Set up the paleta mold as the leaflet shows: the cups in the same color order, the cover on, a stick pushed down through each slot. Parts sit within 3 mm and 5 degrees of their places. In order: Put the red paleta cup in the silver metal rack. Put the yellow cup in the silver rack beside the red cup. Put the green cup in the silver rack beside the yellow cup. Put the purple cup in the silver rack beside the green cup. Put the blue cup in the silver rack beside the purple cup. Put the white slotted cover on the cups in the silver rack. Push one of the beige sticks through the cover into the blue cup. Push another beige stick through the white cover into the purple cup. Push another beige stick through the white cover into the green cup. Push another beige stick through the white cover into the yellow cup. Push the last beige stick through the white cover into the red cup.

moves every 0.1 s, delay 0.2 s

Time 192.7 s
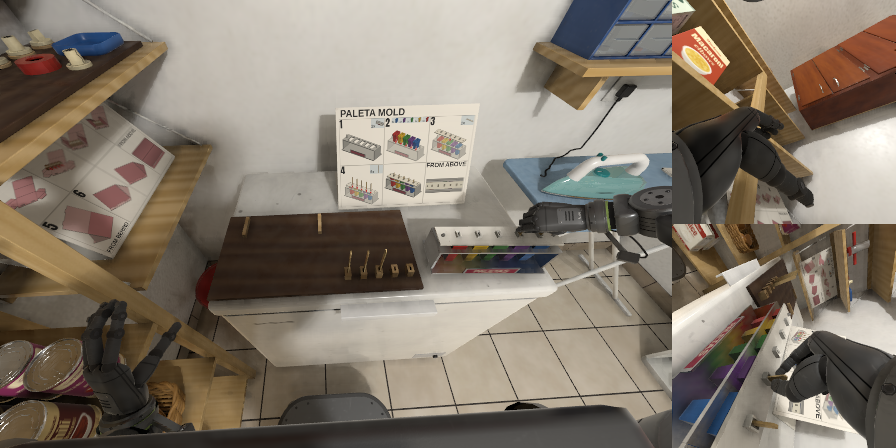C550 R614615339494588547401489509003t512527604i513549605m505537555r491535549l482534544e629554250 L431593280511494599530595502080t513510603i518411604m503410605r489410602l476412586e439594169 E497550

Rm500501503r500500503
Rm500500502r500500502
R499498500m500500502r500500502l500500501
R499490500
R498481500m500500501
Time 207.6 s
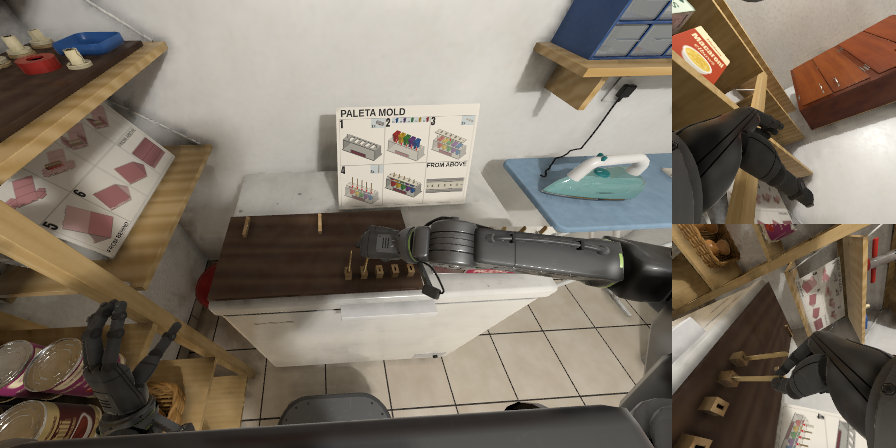C550 R520616324494588547401488510000t513532605i514544606m506537562r492534555l482533550e615568279 L431593280511494599530595502080t513510603i518411604m503410605r489410602l476412586e439594169 E497550

R500498500t501506497i501492497m500500497l500500498
R500490499r500500497
R501478499m500500497l501500498
R504462500t501507498r500500498l501500498
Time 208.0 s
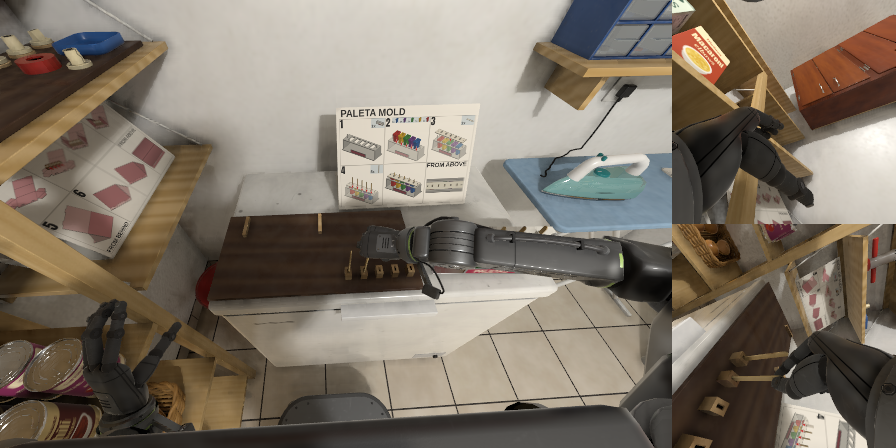C550 R520615324494588547401488510000t513532604i514543605m506537560r492534553l482533548e615567279 L431593280511494599530595502080t513510603i518411604m503410605r489410602l476412586e439594169 E497550

R509451501i501494498m500500497r500500498
R521447504r500500498l500500498
R533451507
R547460510m500500498r500501498l500501499
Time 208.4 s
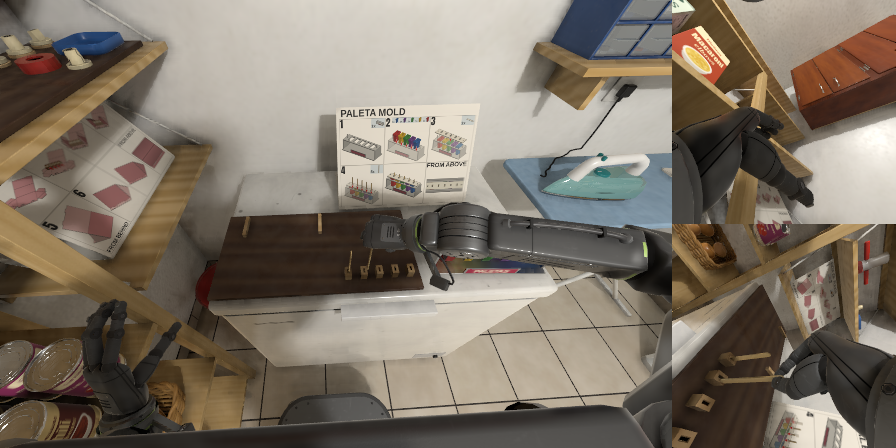C550 R523600324494588548401488510000t513533604i515543605m506537557r492534551l483533546e618560277 L431593280511494599530595502080t513510603i518411604m503410605r489410602l476412586e439594169 E497550

R556469512500501500500
R562479513
R565486514
R566492515t501506498m500501499r499501499l500501499
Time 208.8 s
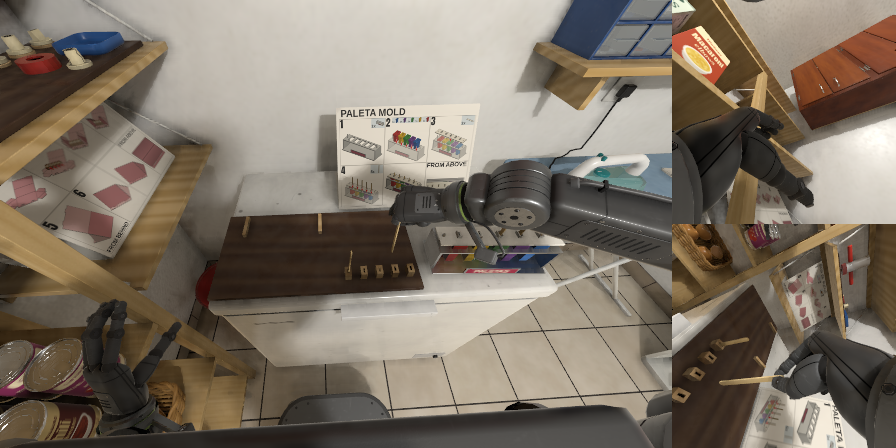C550 R538589328494588548401488511000t513533604i515543605m506537555r492534549l482534545e626553263 L431593280511494599530595502080t513510603i518411604m503410605r489410602l476412586e439594169 E497550

R566495515500501500500
R566496515
R566497514
R565499514500501499500
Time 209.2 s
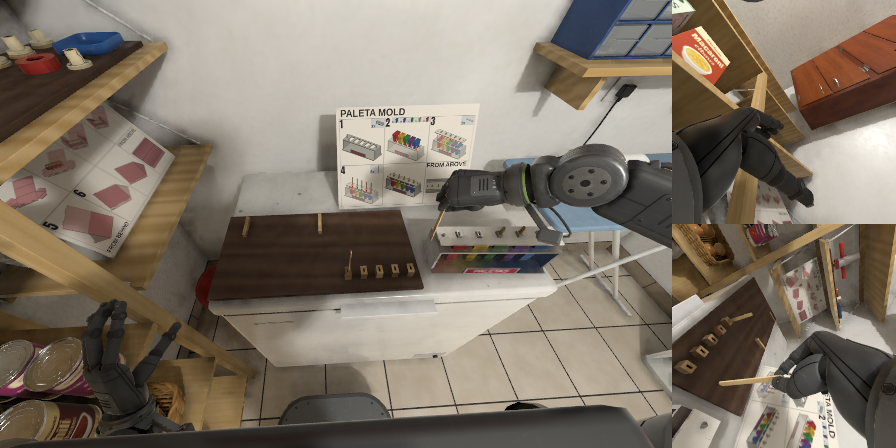C550 R561586333494588548401487511000t513533604i515543605m506538554r491535548l482535544e629551250 L431593280511494599530595502080t513510603i518411604m503410605r489410602l476412586e439594169 E497550

R562502513
R550505511500501499500
R536508508
R519507504
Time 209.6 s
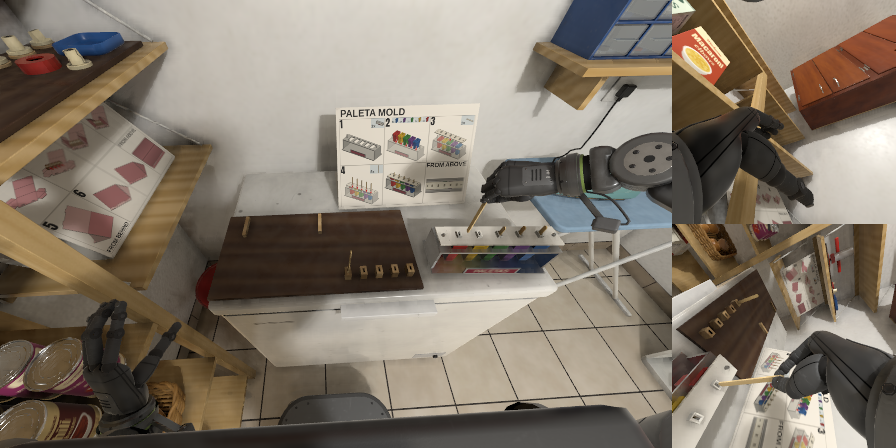C550 R583586337494588548402487512000t513533604i515543605m506538554r491535548l482535544e629551246 L431593280511494599530595502080t513510603i518411604m503410605r489410602l476412586e439594169 E497550

hold
hold
hold
hold
